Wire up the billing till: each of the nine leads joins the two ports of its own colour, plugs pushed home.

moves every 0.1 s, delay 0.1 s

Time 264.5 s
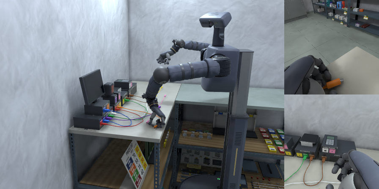C516 R540583747478587455410500544013t517527606i518567607m506544574r490540566l479539559e650557782 L521657605473587458416500554013t517473606i517434608m507456574r490460566l479461560e527569582

Lt500496500i500505500
Li501505500
Lt500498500i501505500
Lt500498500i501505500
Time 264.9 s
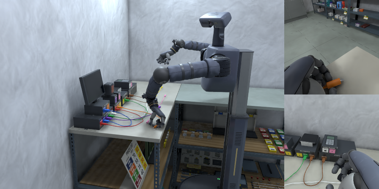C516 R540583747478587455410500544013t517527606i518567607m506544574r490540566l479539559e650557782 L521657605473587458416500554006t518469606i518440608m507456574r490460566l479461560e527569582

Lt500497500i500505500
Lt500496500i499500500
Lt500499499i500502499l500500499
Lt500497497i501504497m500500498r500500498l500500498
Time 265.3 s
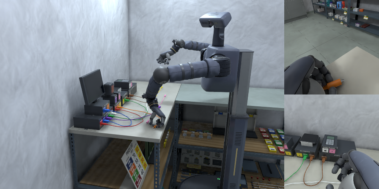C516 R540583747478587455410500544013t517527606i518567607m506544574r490540566l479539559e650557782 L521657605473587458416499554002t518467607i518442609m507456574r490460566l479461560e527569582

Lt501495496i502508495m500500497r500500497l501500497
Lt500496498i501506497m500500497
L500496500t500498500i500504499m500500497r500500497l501499497
L499489500500501500500m500500497r500500497
